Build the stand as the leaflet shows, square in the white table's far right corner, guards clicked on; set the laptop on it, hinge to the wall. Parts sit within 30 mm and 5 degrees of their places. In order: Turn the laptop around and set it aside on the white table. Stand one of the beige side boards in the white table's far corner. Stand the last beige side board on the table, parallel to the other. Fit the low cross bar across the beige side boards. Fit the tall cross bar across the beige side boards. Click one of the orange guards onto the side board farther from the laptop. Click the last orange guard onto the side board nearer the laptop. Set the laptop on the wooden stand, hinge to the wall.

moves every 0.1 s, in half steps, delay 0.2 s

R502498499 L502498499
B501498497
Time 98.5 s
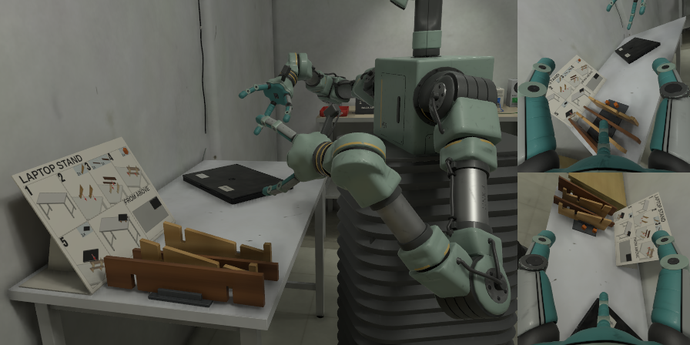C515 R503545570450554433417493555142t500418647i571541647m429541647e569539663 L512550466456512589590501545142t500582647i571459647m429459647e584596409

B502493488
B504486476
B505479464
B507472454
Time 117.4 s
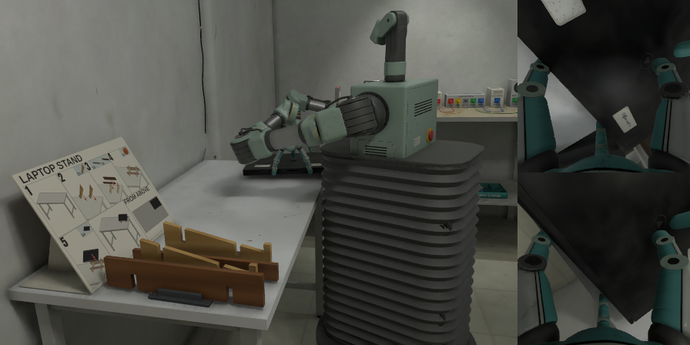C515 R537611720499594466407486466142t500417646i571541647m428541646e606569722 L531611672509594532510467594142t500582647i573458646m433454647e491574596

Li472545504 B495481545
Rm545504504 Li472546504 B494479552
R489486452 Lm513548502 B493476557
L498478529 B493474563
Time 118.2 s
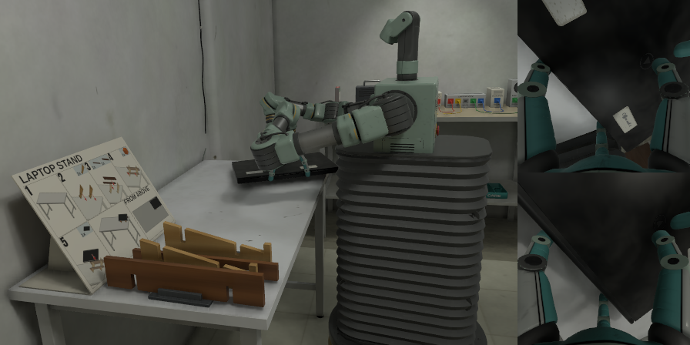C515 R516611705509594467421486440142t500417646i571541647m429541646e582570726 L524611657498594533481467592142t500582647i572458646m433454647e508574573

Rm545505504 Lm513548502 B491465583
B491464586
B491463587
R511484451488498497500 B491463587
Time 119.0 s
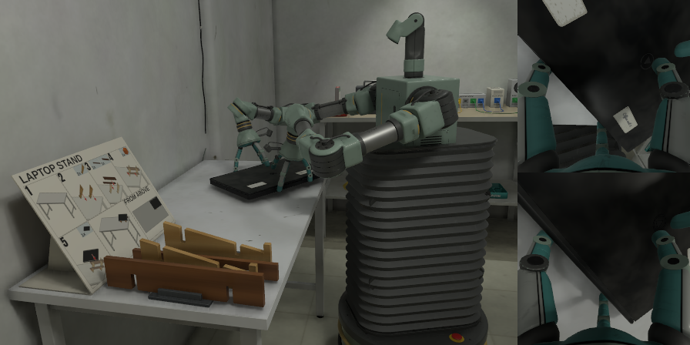C515 R494611668524594475459487410142t500417647i571541647m429541647e542569718 L524611630483594529440467573142t500582647i572458646m432455647e548574549

Rt500526506 B491467579
Rm546505503 B492469575
B492471571
B493472567
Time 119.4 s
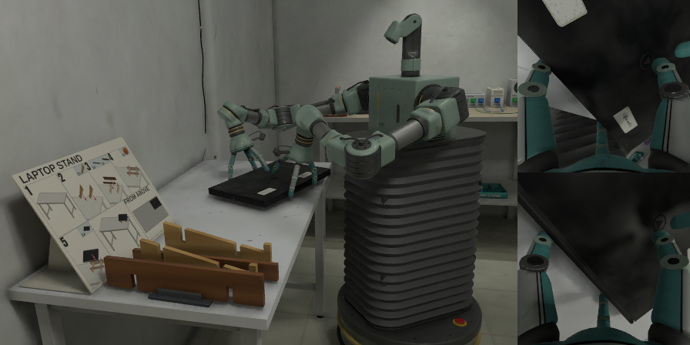C515 R490610648529594482482487403142t500417647i571541647m429541647e525569708 L528611618477594524424467557142t500582647i572458646m432455647e571574544

B493475561
B494477555
B494480548
B495483541
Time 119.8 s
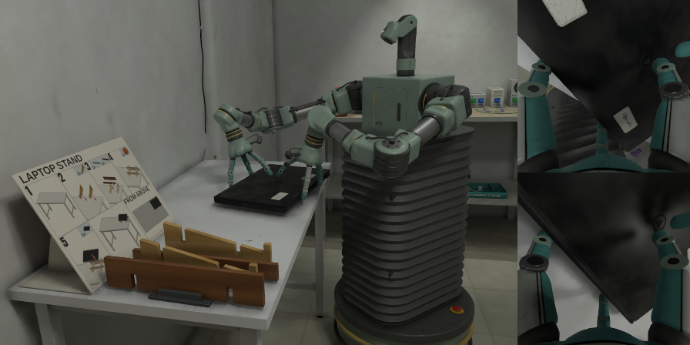C515 R490611631532594488500487401142t500417647i571541647m429541647e513569696 L533611609473594519415467541142t500582647i572458646m432455647e591574545

Rt500525506 B496486534
Li473547503 B497489526
Rm546505502 Lm512547503 B498492519
B498496511
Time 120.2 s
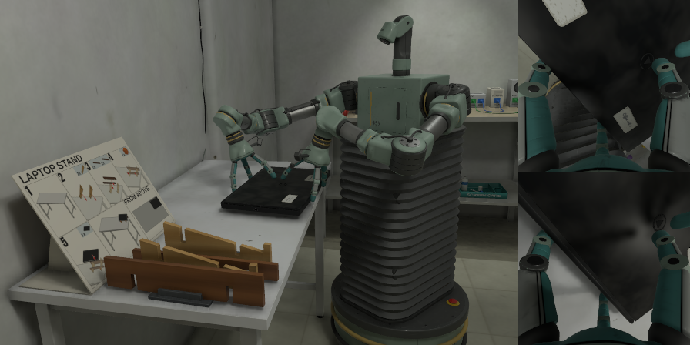C515 R492610621533594491512487402142t500417647i571541647m429541647e507569688 L538611604471594516411467531142t500582647i572458646m432455647e603574547

hold
hold
Rt500525505m545506502 Lm512548502
hold
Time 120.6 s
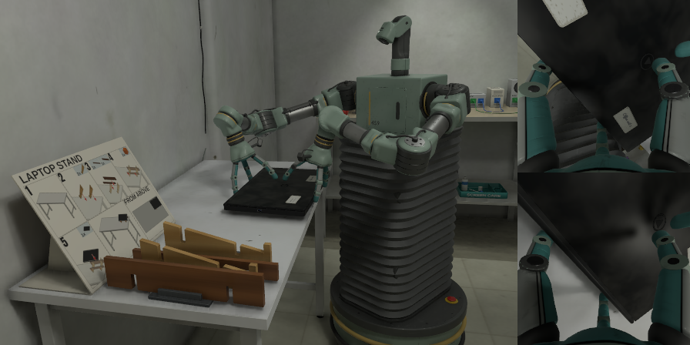C515 R493611619533594492514487402142t500417647i571541647m429540647e505569685 L539611603470594515410467529142t500582647i571459647m431455647e606574548

hold
hold
Li474546502
R543484478m545507502 L470476516500502513500i475546502
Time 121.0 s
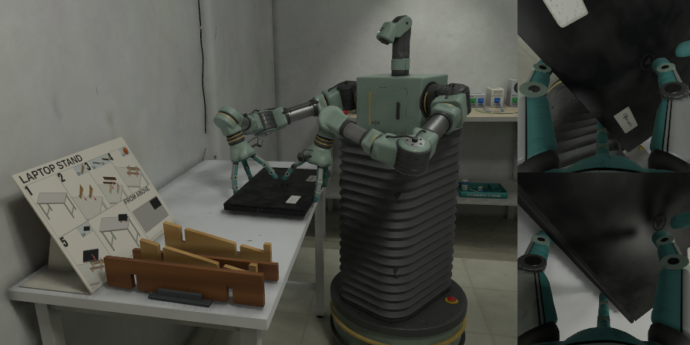C515 R493611619533594492514487402142t500417646i571541647m429540647e505569685 L539611603470594515410467529142t500582647i571459647m431455647e606574548

R541486490493494490500t500526506 L469478532500498513500
R539488504493490490500 L468478550500496513500e464488527
R537490518493488490500 L468480570500492513500m513548501e453482537
R534494526492486488500 L467482581500490513500e447476542
R534500526492486488500 L467492581500490515500e449480543
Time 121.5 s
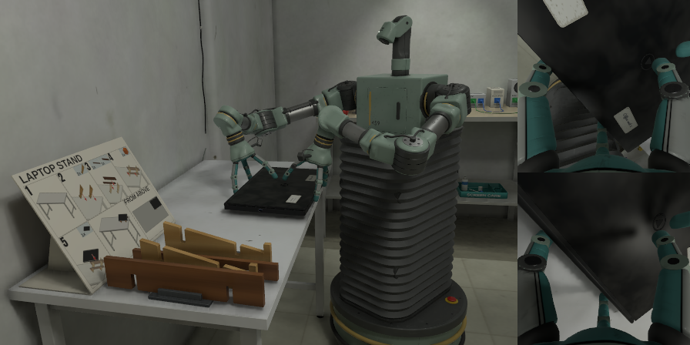C515 R493611620533594493516487402142t500417646i571541647m429540647e505569687 L539611605470594514409467527142t500582647i571459647m431455647e604574549

R535510519494486487500t500526507 L467502568500492515500e458482537
R538520502 L468510546i476546502e472490526
R537522490m544508503 L470510525m512547501e485500516
R530514484 L477500508502500514500
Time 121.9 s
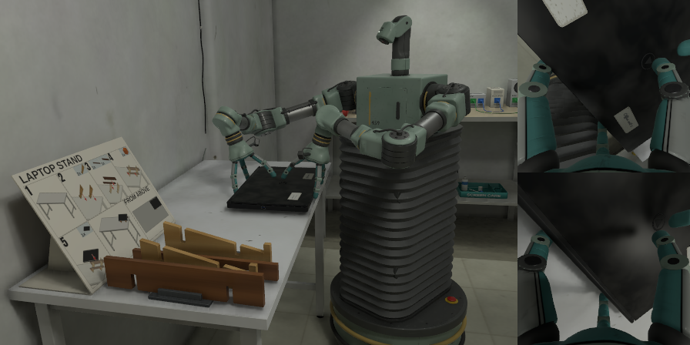C515 R491612628534594494522486404142t500417646i571541647m430540647e505570692 L539613617469595511408468522142t500582647i571459647m431457647e598570554

R519504485 L488490503
R508500488m543508502 L497486499
R491500491496498491500 L507486497
R479498497t500522505 L521482493i478539501m511538500
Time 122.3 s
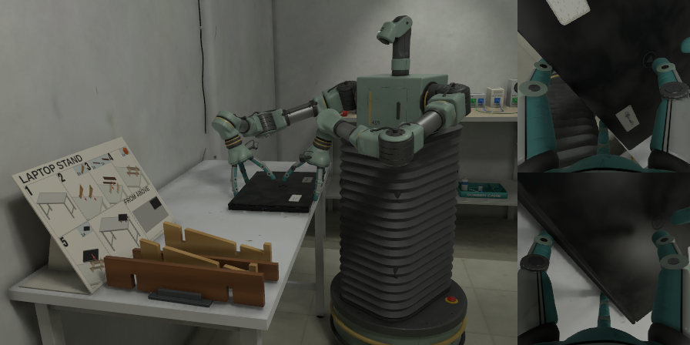C515 R491615630535594494524486404142t500419647i571541647m431542647e505573693 L540616619468594510408467521142t500582647i571463647m431461647e597570555

R473490499t500517503m536505501 L527476492i479532501m511531500
R483474501t500508501m529503501 L519462493i482525501m511523501
R494456501t500498499m521502500 L508448498i488516500m508513500
R503438501t500484496m513501500 L500434500i495508500m504506501
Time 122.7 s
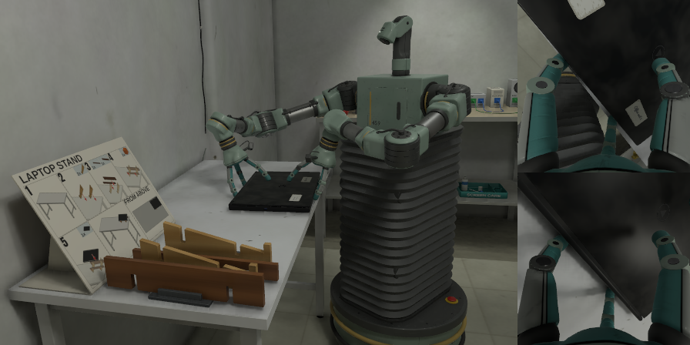C515 R486616629537593494522485404127t500437652i571541647m447547649e505571690 L544616617466593511409464520129t500582647i563481651m431483649e601570552

R506434499t500481495m508502500 L498432501i500504499m500499500
R504452500t500485496m493499500 L497452499i506497499m493476499
Rm474495498 Li514475497m492470497
Rt500497499m473495497 L501490497i514473496m493475497
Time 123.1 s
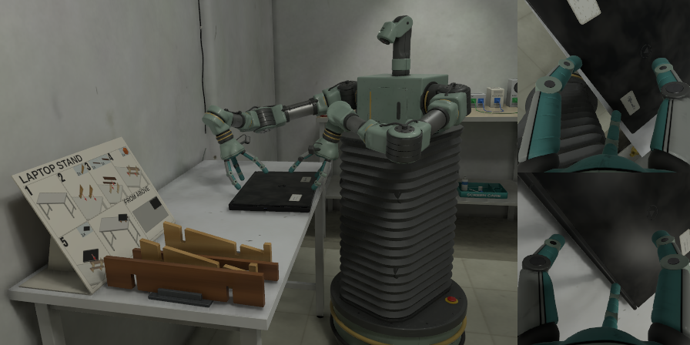C515 R485608629538592493523483404129t500426649i571541647m462549650e504566689 L545608617463592512410462520118t500582647i555490651m438492650e600565550

Rm480497496 Li510479496m496487497
Rm488497498 Li505489497m498494498
R504496500m494497499
hold
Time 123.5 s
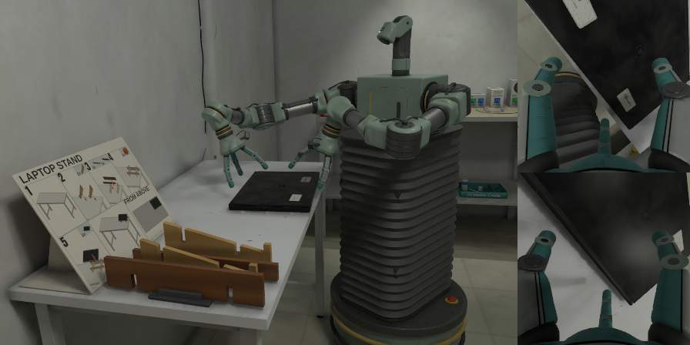C515 R485606629539592493524483404142t500419647i571541647m435544648e504564689 L545605617464592512410462521142t500582647i569464648m430462648e600564550

L504498498
L505498496
hold
hold
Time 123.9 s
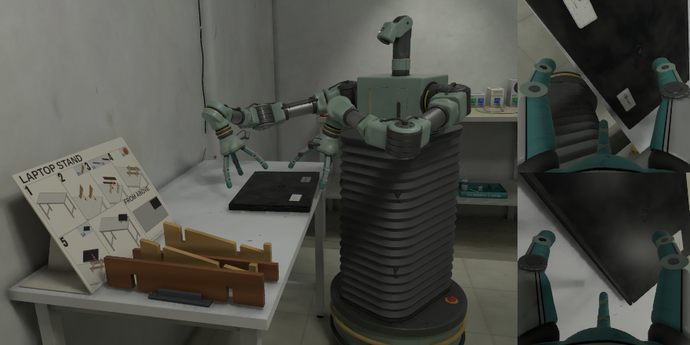C515 R485606629539592493524483404142t500418647i571541647m429541647e504564689 L545605617464592512410462521142t500582647i570459647m429459646e600564550

hold
R503494501t500501500i499500500 L503492497
R503484501t500510500i492496500m508496500 L509476485498502501500
R504472498t500512500i490494500m510494500 L514456467496502500500
R507460492501502502500t500511499i491494499m509495499 L527444439494506501500
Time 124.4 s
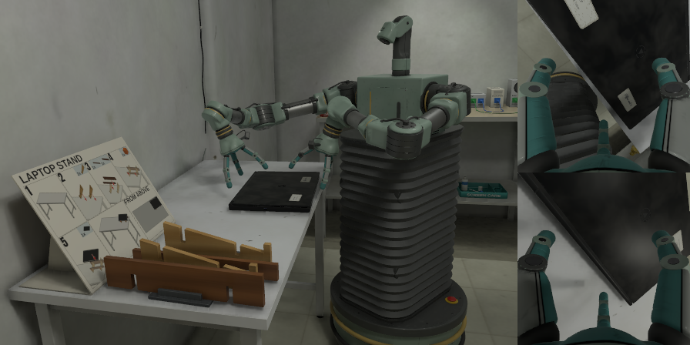C515 R485606629539592493524483404142t500418647i571541647m429541647e504564689 L545605616464592512410462521142t500582647i570459647m429459646e601564550

R514454483501504506500t500507500i491495500m508495499 L537444413493508499500
R522454466501508513500t500506500i490494500m509495499 L546452391493510499500
R530460451504510518500t500505500i490494500m510495500 L552460379491510500500
R535466438506514522500t500506500i490494500m510494500 L559466376489512501500
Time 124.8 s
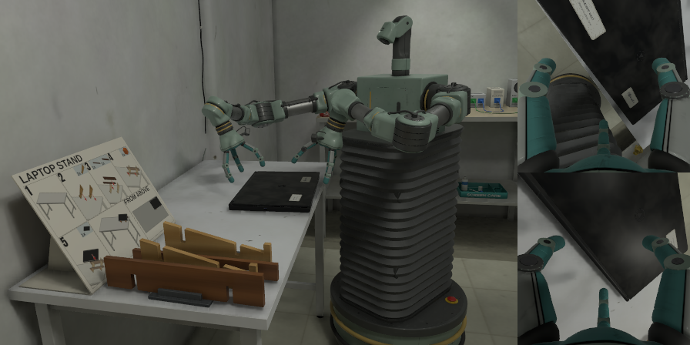C515 R485601628538592493523483404119t500432646i559534647m441534647e503561689 L548598609464593510410462524142t500582647i570459647m429459646e606557544

R539468431506516523500t500507500i490494500m511494500 L565468378488512499500
R542470428505516524500t500508500i490494500m510494500 L574470382488512499500
R542472428505516524500t500508500i490494500m510494500 L580470386488512499500e624480454
R542474428503516525500t500508500i490494500m510494500 L589472393488512499500
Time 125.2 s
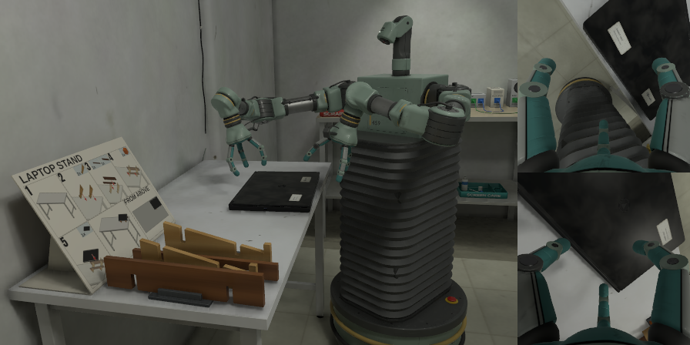C515 R490596620527596493518488402095t500440647i546527647m453527647e503557685 L557592589465593508412464531142t500582647i570459647m429459646e623552533

R541476426505516524500t500508500i489494500m510494500e516482433 L594472397488514499500
R542480428505516526500t500508500i494497500m509495500e518484430 L601474405488514499500
R541482426505516526500t500512500i495497500m504497500 L606476409488514499500
R542484428505516526500t500512500i497498500m504498500 L611478416488512499500
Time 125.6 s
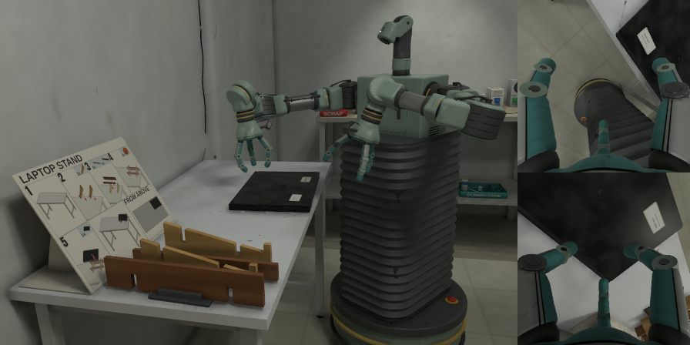C515 R496592608513599494511492401070t500450647i534520647m465520647e505553677 L570588571465594504414467540142t500582647i570459647m429459646e644548526

R542484428503516525500t500508500i499499500m501500500 L615478420487512500500
R542486428503516525500t500509497i485492495m515492495 L619480430486512498500
R540488429505516524500t500503500i499500500m501499500 L626482440488514497500
R539490431505516524500t500510498i489494496m511493496 L629484450488514497500
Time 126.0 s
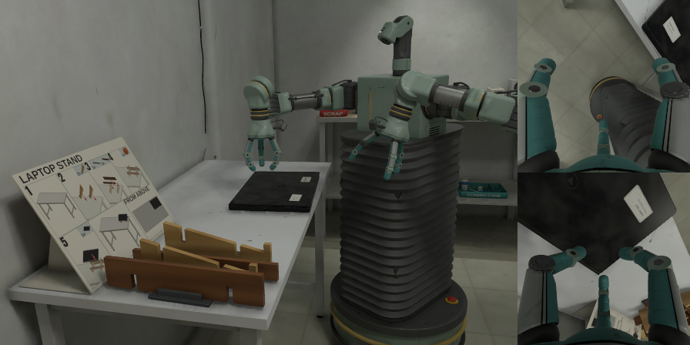C515 R501590597501600496504496400055t500462647i530517647m470517647e508549666 L585585558466594501417469547142t500582647i570459647m429459646e668546524

R536492435504516522500t500500501i506503502m494503502 L632486457488512499500
R534496440503514521500e545490426 L633488463488512499500
R530496446503512521500i507504502e546492428 L633490469490512498500
R527498453502512519500e544496438 L625490475490512498500
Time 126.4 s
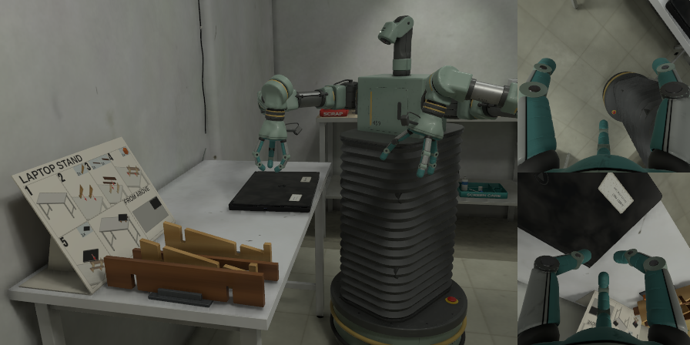C515 R508588584485599500494499400036t500471645i521513645m479512644e514545654 L608582547466594497421474556142t500582647i570459647m429459646e693544530

R525498458503510516500e545496440 L614490480490510498500
R519498465501508513500 L596492484493508499500
R517498470501506511500 L578494488495506498500
R511498482 L549494493
